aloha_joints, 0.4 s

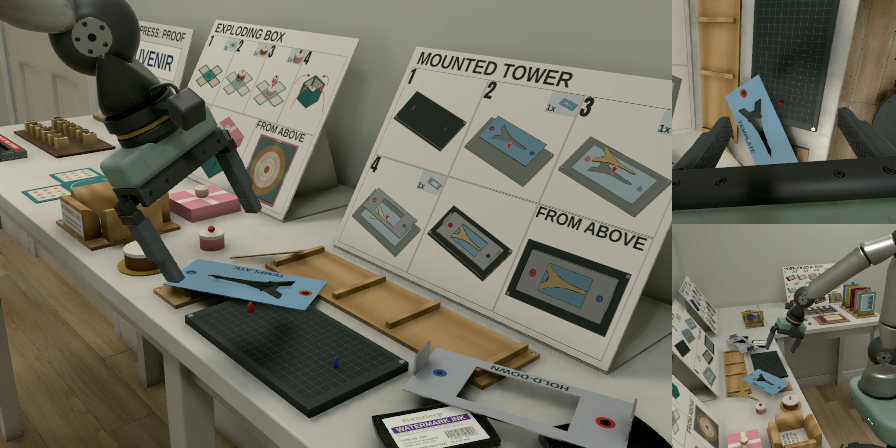R joints 32 -9 9 135 4 30 54, 397 -148 114, 39 -15 -91, -92 -19 -36, 107. Torso joints 366. Base. Camera 59 -741 379, 61 71 -35, 76 -64 1
[0.563, -0.152, 0.150, 2.351, 0.075, 0.515, 0.946, 0.97, 0.366, 0.000, 0.000, 0.000]

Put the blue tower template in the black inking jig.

[0.464, -0.134, 0.187, 2.362, 0.078, 0.447, 0.776, 0.97, 0.366, 0.000, 0.000, 0.000]
